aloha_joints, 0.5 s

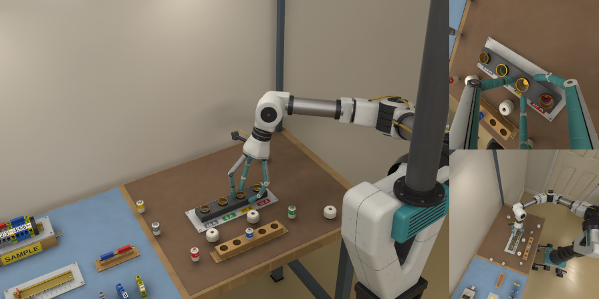R joints 71 34 -71 84 -97 77 -38, 585 -11 40, 4 35 -94, -10 -93 -35, 50, tips 0 -28 198, 29 14 200, -30 15 200. Torso joints 324. Base. Camera -414 663 1090, 69 -43 -59, -56 -83 -5
[1.234, 0.589, -1.247, 1.466, -1.690, 1.346, -0.669, 0.29, 0.000, -0.028, 0.198, 0.029, 0.014, 0.200, -0.030, 0.015, 0.200, 0.324, 0.000, 0.000, 0.000]

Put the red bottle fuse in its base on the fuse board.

[1.334, 0.566, -1.206, 1.724, -1.771, 1.382, -0.145, 0.34, 0.000, -0.036, 0.199, 0.033, 0.017, 0.200, -0.032, 0.018, 0.200, 0.324, 0.000, 0.000, 0.000]
